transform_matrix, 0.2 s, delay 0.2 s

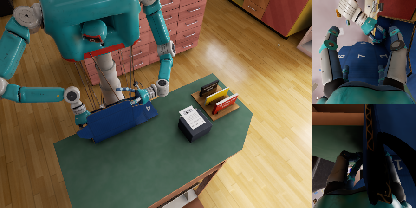R 462 -204 28, 61 6 -79, 49 75 44, 10, tips 0 -10 120, 14 0 121, 0 14 120, -12 0 120. L 419 -16 121, 7 -100 3, -72 -7 -69, 126, tips 0 73 123, 72 0 123, 0 -72 123, -70 0 124. Base. Camera 1003 -132 918, -53 26 -81, 43 90 1
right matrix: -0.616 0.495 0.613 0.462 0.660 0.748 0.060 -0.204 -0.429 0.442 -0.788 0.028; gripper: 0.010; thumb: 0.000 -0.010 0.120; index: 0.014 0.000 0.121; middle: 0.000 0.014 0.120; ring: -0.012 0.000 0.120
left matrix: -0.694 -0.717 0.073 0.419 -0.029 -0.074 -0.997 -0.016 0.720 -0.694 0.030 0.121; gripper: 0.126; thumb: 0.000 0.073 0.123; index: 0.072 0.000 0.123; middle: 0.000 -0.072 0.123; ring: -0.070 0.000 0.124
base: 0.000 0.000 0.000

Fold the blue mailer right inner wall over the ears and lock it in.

right matrix: -0.579 0.501 0.643 0.461 0.672 0.740 0.029 -0.204 -0.461 0.449 -0.765 0.025; gripper: 0.000; thumb: 0.000 0.001 0.113; index: -0.006 0.000 0.108; middle: -0.001 -0.006 0.108; ring: 0.008 0.000 0.107
left matrix: -0.685 -0.727 0.056 0.420 -0.017 -0.061 -0.998 -0.015 0.729 -0.684 0.029 0.114; thumb: 0.000 0.073 0.122; ring: -0.075 0.000 0.122
